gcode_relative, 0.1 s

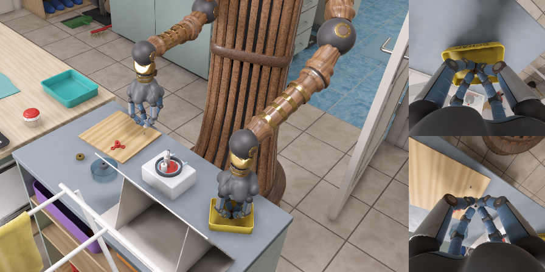R 460 -275 102, 0 0 -100, 63 78 0, 15, tips 0 -19 179, 16 0 179, 0 15 179, -19 0 179. L 727 134 46, 0 0 -100, -77 63 0, 15, tips 0 12 179, 19 0 179, 0 -23 179, -14 0 179. Camera 1584 241 1069, -74 -19 -64, -29 95 5

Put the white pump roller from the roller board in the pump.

T1 G91 G1 X13.6 Y13.7 Z14.0 A0.0 B0.0 C0.0 S0.0
T2 G91 G1 X0.2 Y-0.1 Z-3.6 A0.0 B0.0 C0.0 S0.3
T2 M100 (index) 2.0 0.2 0.6
T2 M100 (middle) 0.0 -1.7 1.7
T2 M100 (ring) -1.4 0.5 0.5
